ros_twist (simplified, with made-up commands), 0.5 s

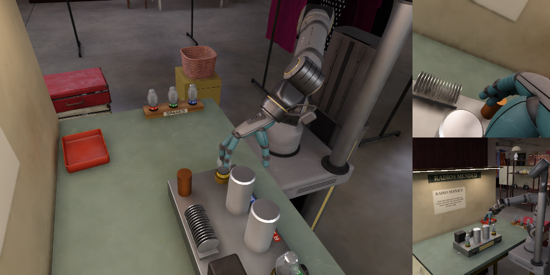R 354 247 202, 11 31 -95, 94 -33 0, 77, tips 13 -6 104, 18 84 105, 3 84 105. Base. Camera 605 622 618, -30 -72 -62, -94 35 4

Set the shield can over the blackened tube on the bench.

twist: {linear: {x: 0.001, y: 0.000, z: -0.014}, angular: {x: 0.00, y: 0.00, z: 0.00}}
gripper: {position: 0.078}
thumb: {thumb_x: 0.000, thumb_y: 0.000, thumb_z: 0.000}
index: {index_x: 0.000, index_y: 0.000, index_z: 0.000}
middle: {middle_x: 0.000, middle_y: 0.000, middle_z: 0.000}
cmd_vel: {linear: {x: 0.000, y: 0.000}, angular: {z: 0.000}}
